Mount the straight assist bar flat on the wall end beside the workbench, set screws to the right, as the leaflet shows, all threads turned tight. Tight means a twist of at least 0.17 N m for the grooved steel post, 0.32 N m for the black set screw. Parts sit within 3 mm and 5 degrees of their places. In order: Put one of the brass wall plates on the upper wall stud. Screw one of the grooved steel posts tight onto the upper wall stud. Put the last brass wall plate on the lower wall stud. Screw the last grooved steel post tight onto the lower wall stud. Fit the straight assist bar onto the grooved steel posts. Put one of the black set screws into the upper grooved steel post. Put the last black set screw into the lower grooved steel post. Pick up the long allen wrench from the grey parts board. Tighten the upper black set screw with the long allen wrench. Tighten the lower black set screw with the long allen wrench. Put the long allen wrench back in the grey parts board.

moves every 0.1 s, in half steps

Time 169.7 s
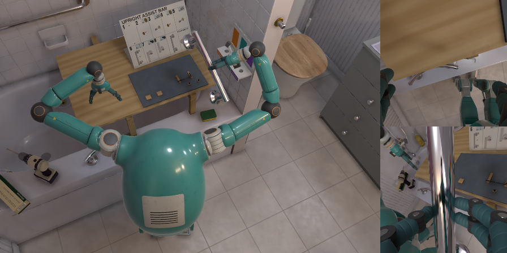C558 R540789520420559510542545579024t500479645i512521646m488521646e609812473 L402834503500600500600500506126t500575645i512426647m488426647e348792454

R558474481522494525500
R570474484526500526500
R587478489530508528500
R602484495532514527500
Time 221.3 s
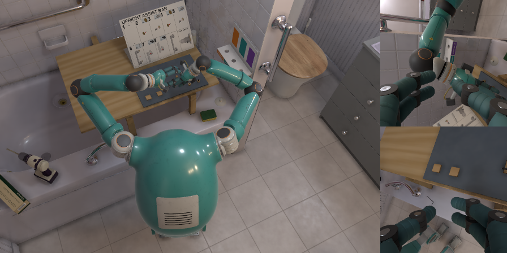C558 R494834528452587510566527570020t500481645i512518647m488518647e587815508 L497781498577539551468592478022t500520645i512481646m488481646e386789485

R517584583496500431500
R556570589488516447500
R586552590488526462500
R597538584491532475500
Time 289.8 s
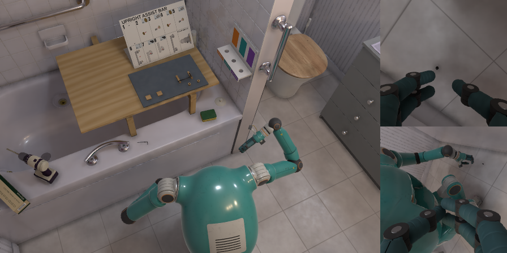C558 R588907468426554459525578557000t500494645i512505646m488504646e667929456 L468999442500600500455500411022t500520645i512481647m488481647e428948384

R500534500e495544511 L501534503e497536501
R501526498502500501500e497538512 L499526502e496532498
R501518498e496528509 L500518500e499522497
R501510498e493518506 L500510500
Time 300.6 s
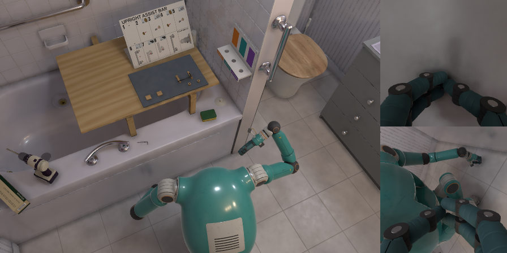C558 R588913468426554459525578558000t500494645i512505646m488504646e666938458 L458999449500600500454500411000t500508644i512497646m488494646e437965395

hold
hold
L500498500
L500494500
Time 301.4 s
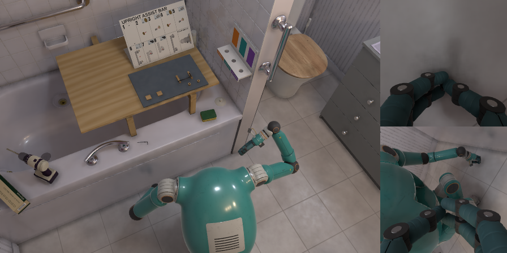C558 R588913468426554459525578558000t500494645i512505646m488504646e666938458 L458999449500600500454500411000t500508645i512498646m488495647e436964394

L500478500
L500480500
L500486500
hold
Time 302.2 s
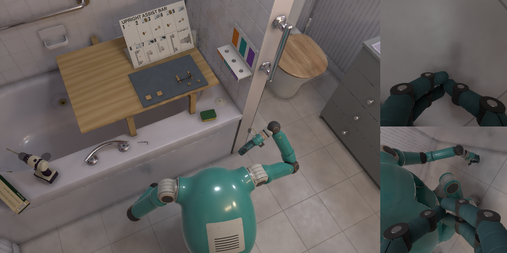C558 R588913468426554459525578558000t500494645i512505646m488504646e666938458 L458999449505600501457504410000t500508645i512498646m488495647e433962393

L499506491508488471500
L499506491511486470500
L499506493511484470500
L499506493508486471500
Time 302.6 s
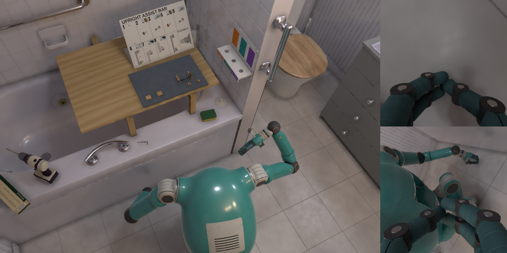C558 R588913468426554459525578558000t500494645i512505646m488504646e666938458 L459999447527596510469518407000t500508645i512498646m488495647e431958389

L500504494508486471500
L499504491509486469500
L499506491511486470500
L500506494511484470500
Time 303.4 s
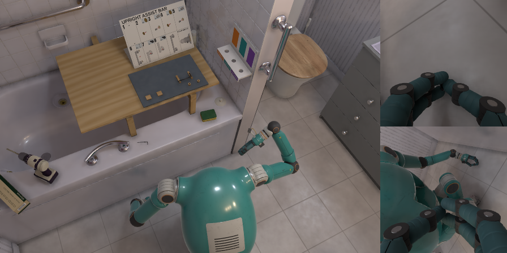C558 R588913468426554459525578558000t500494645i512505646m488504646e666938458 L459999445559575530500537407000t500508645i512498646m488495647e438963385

L500510494508488475500
L501512498508492482500
L501514498504496491500
L500516500
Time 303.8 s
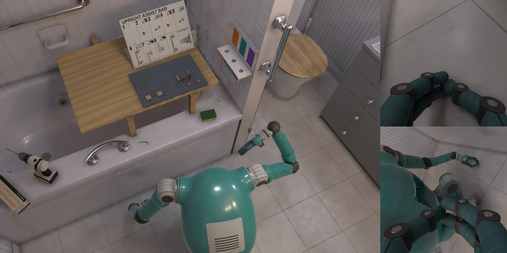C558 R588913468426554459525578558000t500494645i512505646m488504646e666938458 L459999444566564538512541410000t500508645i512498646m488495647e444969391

L500510500
hold
hold
Lt500497498i500500499m500503498
Lt500503500i500494500m500497499
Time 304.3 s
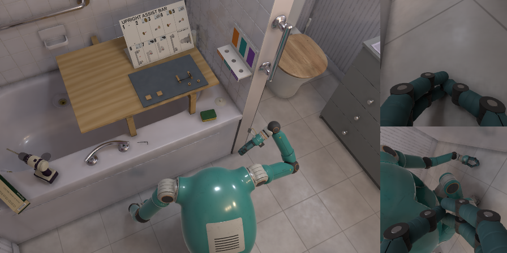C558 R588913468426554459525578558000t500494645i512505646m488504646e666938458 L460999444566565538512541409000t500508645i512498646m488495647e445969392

Lt500509501i500487501m500490500
Lt500511501i500485501m500488500
hold
hold
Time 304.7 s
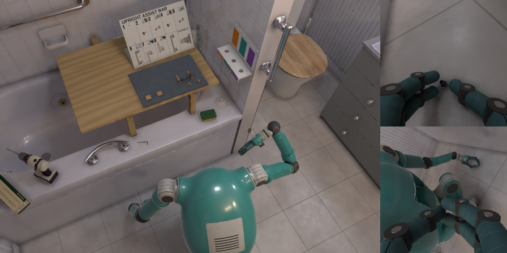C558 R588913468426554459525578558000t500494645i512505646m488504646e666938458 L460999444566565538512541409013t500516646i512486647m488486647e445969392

Lt500503500
hold
Lt500503500
hold
Lt500503501
hold
L500496500
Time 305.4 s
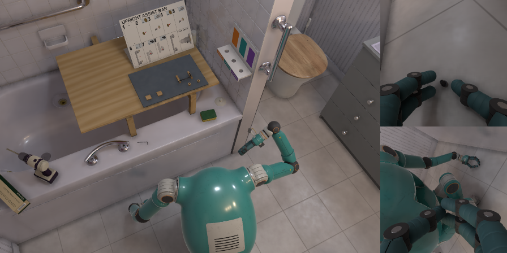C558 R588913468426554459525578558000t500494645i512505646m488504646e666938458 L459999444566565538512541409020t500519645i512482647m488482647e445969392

L500486500
L500480500496500505500
L503482499491500516500t500499500
L506486500485500524500
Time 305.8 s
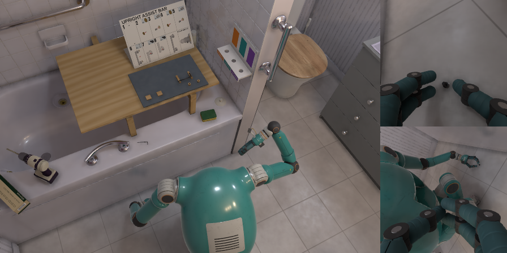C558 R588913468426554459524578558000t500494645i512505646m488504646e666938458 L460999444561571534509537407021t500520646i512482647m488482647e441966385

L506488502484500528500
L507490503482500532500e445458496
L508492501482500532500e447460512
L508490501482500532500e462472519
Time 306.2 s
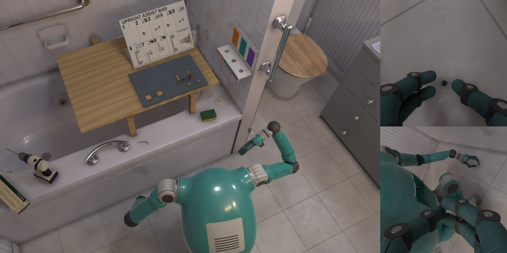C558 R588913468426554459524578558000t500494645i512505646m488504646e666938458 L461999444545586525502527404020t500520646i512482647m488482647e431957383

L510490502482500532500e485490509
L509492504482498532500e506508500
L506494502482498532500e520518498
L503494503482498533500
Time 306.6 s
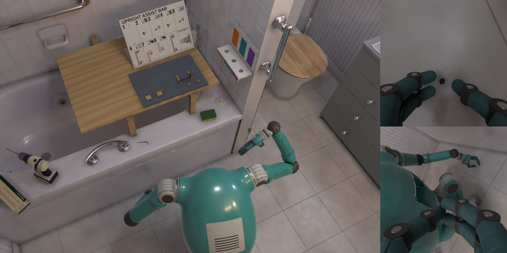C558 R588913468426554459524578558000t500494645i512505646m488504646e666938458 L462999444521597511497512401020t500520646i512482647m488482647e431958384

L505494504482500533500
L505494504485500531500
L504496502488500523500
L502498501491500516500
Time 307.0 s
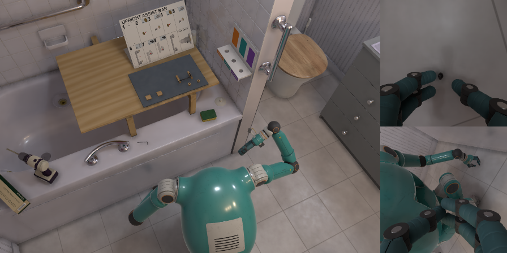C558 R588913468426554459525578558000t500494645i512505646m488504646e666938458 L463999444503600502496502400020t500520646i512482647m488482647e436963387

hold
L500500500
hold
hold
L502514505
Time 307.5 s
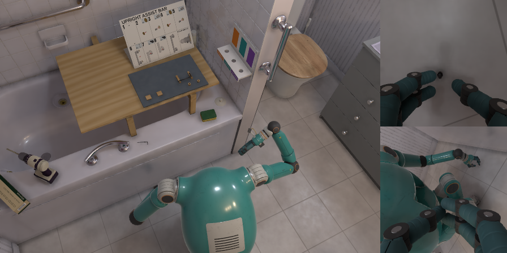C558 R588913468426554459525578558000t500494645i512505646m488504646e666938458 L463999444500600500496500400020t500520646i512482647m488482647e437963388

L506528511
L507528509
L503522503
L501520503
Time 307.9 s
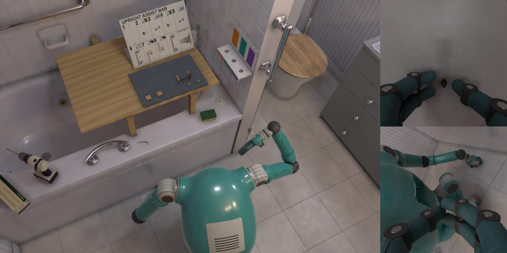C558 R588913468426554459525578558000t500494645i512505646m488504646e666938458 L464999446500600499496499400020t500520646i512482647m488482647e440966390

L500520500
L501512498
L500504500
hold
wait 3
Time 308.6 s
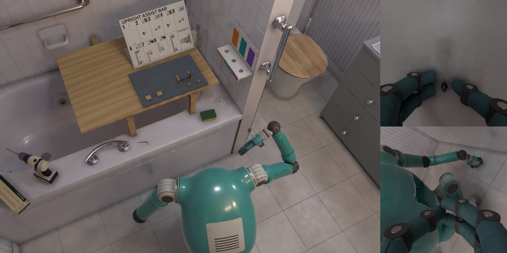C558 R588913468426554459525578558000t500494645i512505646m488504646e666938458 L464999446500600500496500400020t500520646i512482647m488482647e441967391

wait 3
Lt500494500i500505500m500505500
hold
Li500505500m500505500
Lt500494500i500505500m500505500
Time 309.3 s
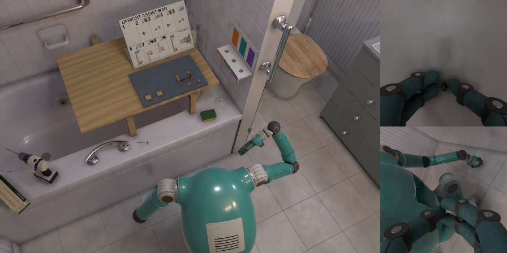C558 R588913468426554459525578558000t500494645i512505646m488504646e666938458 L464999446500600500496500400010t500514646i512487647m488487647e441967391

Lt500495500i500505500m500505500
Lt500494500i500505500m500505500
Lt500494500i500506500m500505500
Li500506500m500505500
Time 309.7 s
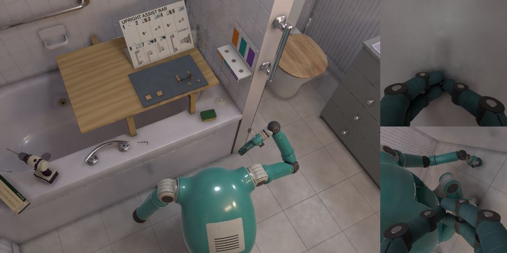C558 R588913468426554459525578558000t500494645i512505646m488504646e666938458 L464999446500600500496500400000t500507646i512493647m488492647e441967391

Lt500498499i500502499m500502499
Lt500497497i500502498m500503498
Lm500503498
Lt500495498i500503499m500505498
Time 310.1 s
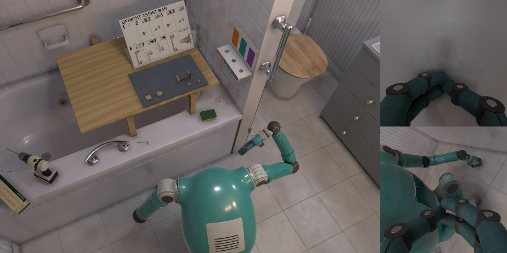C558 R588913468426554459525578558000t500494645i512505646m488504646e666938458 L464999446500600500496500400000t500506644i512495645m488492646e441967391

hold
hold
L498494499505500493500
L497488497509500484500
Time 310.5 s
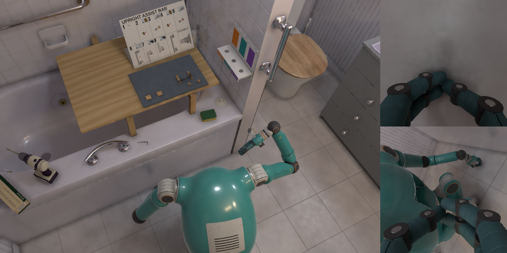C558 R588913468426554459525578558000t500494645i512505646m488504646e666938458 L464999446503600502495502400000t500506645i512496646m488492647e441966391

L494492493512500477500
L493498495514500471500
L493500495518500468500
L494500498518500468500
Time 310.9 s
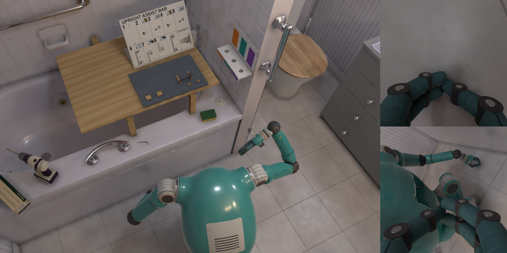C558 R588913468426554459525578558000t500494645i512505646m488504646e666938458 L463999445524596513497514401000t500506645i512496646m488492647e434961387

L493502495518500468500
L491502496518500468500e487488499
L492502494517500470500e510506487
L493502495515500469500e529520482
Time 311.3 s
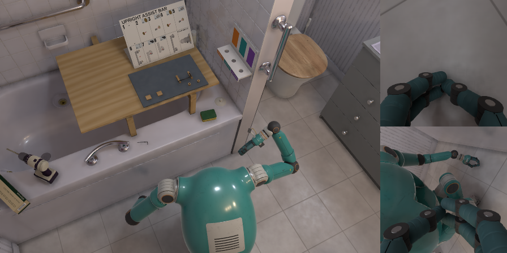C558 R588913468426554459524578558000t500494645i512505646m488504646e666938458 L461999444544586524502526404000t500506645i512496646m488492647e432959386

L494502498518500468500e539528490
L496500498519500469500
L496500498519500471500
L498500499515500476500
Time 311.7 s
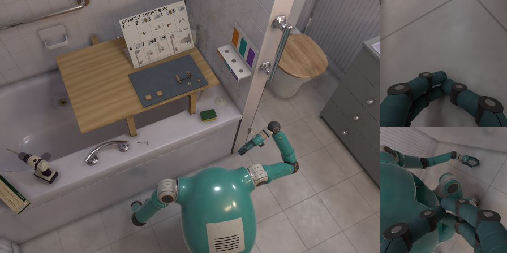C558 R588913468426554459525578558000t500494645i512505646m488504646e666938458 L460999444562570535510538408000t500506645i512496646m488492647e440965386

L500500500508500486500
hold
hold
hold
hold
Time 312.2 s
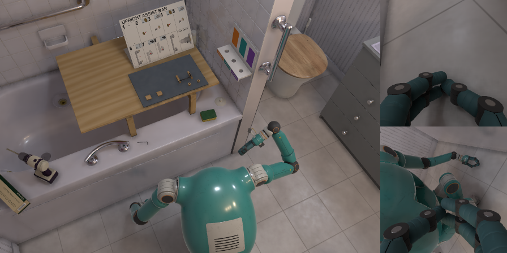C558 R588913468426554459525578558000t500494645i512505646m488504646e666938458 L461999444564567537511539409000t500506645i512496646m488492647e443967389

L500504500
L500506500
L500506500m500506498
L500504500
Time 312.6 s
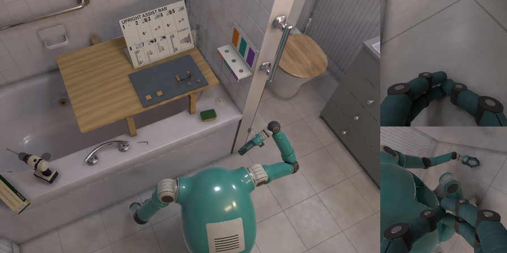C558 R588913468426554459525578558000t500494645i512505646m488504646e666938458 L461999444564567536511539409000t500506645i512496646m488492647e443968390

L500504500
L500506500
L502506501
L500500500
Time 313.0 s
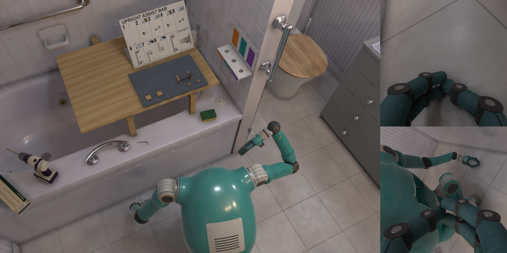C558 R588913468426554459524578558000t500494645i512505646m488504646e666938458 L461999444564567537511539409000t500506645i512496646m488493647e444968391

hold
hold
L502500501
hold
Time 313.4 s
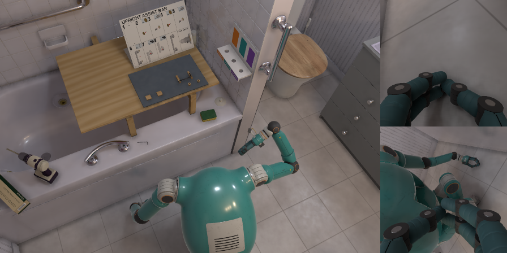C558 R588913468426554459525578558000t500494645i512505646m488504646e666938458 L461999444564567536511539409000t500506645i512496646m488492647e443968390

hold
L501502503
L503504503501500498500
hold
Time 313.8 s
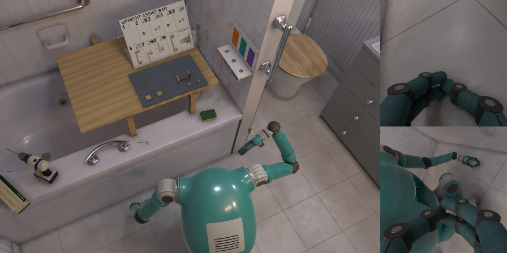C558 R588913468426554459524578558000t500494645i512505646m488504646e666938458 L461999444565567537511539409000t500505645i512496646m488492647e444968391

L502504501
hold
hold
L500500500t500498500
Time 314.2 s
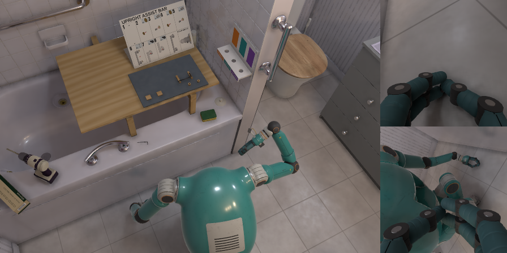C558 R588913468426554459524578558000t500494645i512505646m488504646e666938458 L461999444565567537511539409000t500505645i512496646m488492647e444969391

hold
hold
hold
L500500500
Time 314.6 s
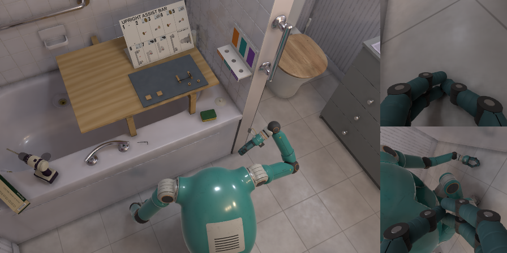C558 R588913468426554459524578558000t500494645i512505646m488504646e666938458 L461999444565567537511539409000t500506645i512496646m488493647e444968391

hold
hold
hold
L500500500
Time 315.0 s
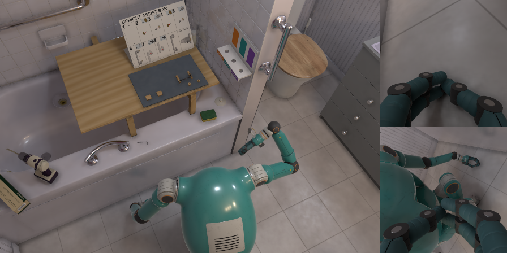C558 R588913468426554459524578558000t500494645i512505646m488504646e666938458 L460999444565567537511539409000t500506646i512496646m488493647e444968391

hold
hold
hold
hold
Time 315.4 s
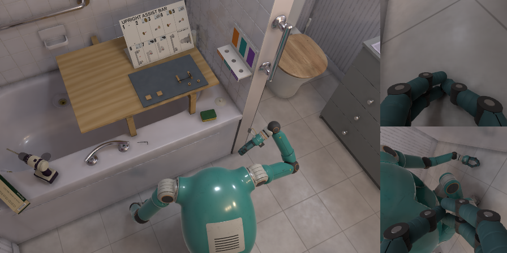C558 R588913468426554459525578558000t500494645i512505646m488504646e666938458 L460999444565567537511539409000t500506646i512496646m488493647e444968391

Lt500498499i500501500m500504499
Lt500499500i500501500m500501500
Lt500501500i500499500m500499500
Lt500503500i500497500m500497500
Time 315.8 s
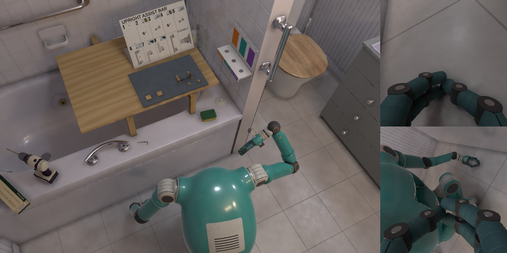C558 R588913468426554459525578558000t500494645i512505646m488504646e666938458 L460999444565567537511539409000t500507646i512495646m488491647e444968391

Lt500505500i500495500m500496500
Lt500509500i500492500m500493499
Lt500512500i500489501m500491500
Lt500509500m500494500
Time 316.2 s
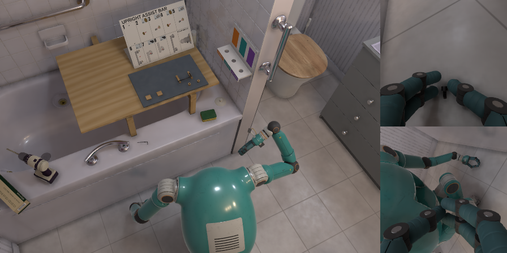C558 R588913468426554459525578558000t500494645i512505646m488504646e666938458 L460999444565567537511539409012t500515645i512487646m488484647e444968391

Lm500496500
Lt500505501i500497500
Lt500505501
Lt500506501
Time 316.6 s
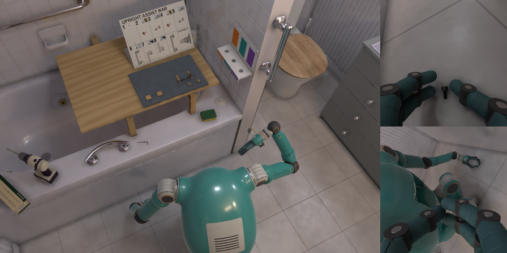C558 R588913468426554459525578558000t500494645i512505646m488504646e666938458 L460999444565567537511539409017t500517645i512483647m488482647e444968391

hold
Lt500506501
Lt500506502
Lt500506502
L501498498t500506502
L503492499t500506502
L504486500498500506500
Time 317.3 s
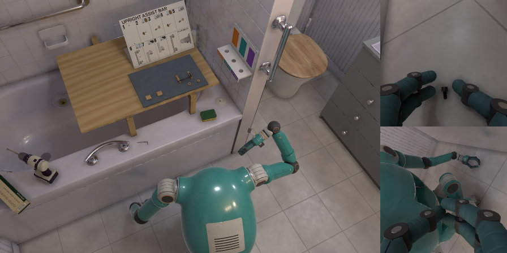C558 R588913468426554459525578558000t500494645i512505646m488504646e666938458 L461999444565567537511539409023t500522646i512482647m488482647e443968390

L506484502493500512500t500501501
L506484502487500521500t500497500
L507488503484500528500t500496499
L509490504483500530500
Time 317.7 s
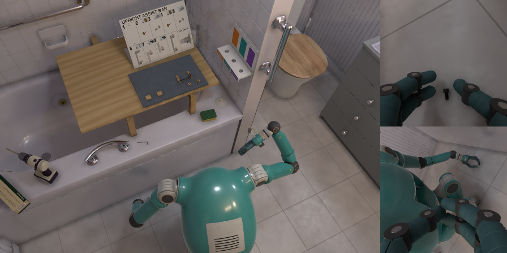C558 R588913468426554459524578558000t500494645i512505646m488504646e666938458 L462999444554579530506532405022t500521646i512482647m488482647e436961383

L511490505484500528500t500498499
L512490503484500528500e462474523
L512492503484500528500
L509494504483500530500
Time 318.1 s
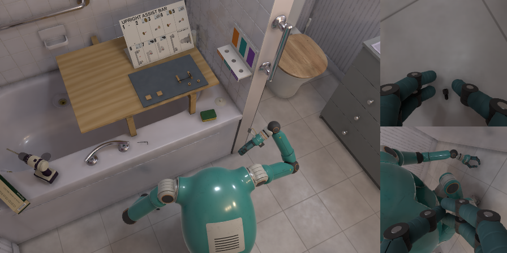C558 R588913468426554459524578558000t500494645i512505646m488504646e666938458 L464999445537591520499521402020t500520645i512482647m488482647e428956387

L507494505482498532500
L506492507484498532500
L507494505484500532500
L506494507485500531500
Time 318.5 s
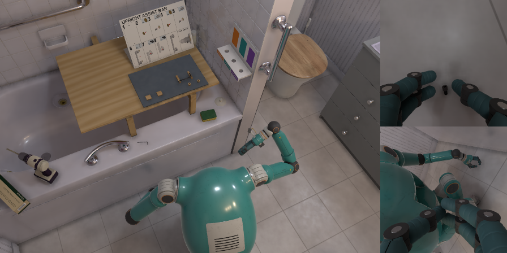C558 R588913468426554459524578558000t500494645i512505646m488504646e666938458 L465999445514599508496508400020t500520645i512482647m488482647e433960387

L507494505487498525500
L503496503490498520500
L502498501494500510500
hold
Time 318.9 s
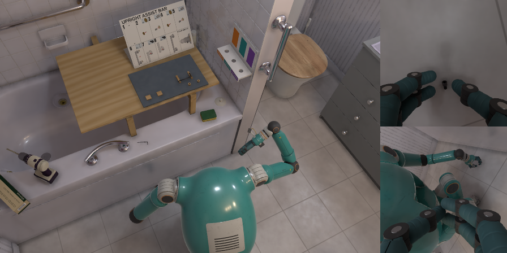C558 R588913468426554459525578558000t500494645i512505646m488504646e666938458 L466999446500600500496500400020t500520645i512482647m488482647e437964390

hold
hold
L500502500500502500500
L496508498500516500500
L493514497500528500500
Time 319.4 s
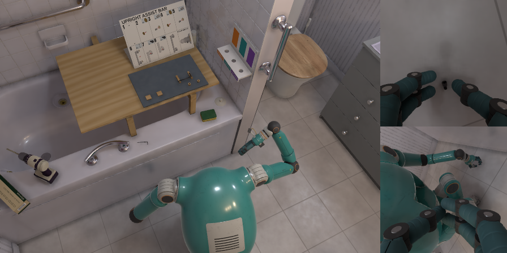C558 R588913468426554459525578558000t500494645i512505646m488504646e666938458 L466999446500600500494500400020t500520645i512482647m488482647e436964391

L489516495500534500500
L487516495498536499500
L490518498498532499500
L492520499500526500500
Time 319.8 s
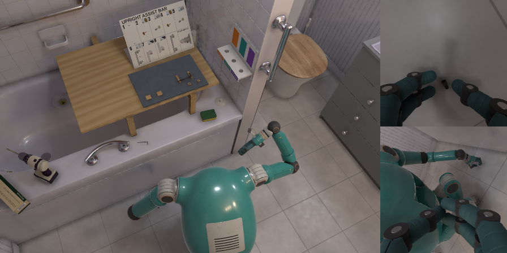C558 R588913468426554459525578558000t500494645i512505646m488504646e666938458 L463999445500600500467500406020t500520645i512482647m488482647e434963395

L496520498500514500500
L498518499
L500512500
hold
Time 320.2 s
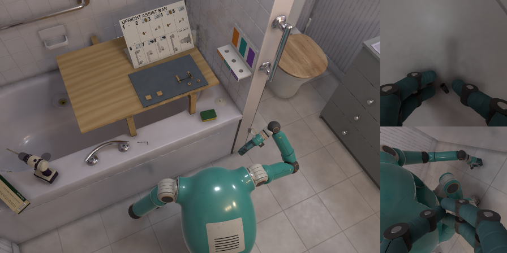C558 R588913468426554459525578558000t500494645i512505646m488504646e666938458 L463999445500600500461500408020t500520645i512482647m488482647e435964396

hold
hold
L500502500
L499504502
L499504502
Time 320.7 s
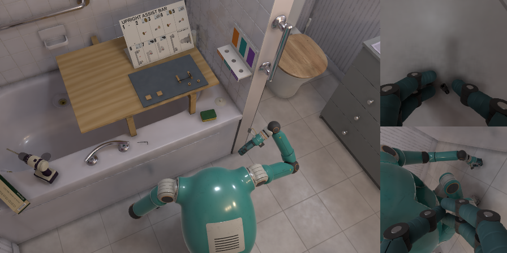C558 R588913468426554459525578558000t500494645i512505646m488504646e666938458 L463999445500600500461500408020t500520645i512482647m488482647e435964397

L500504500
L500504500500502500500i500499500
hold
L500502500500500500500
hold
Lt500496500i500503500m500503500
